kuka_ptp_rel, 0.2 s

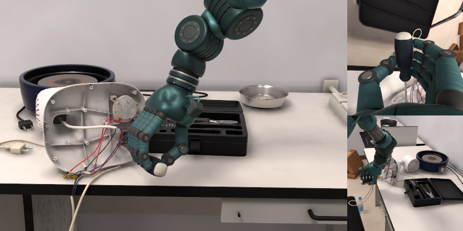R joints -34 41 105 -33 33 -59, 380 435 90, -30 35 -89, -30 85 44, 24, tips 0 -23 144, 35 19 146, 12 20 146, -12 18 146, -35 16 147. Camera -571 403 510, 94 -1 -33, 0 -100 2

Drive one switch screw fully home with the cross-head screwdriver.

PTP_REL {A1 2.48, A2 0.96, A3 1.29, A4 -4.38, A5 -3.17, A6 -1.13}
GRIP(9.2)
